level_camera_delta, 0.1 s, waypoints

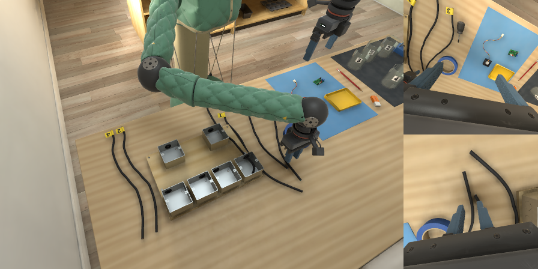R 332 686 388, 6 99 -13, -90 0 -44, 26. L 409 457 674, 0 100 0, 81 0 59, 110. Camera 1539, 2 82 57, 100 -2 0

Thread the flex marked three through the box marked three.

R502503496500500500497 L501500499500500500500
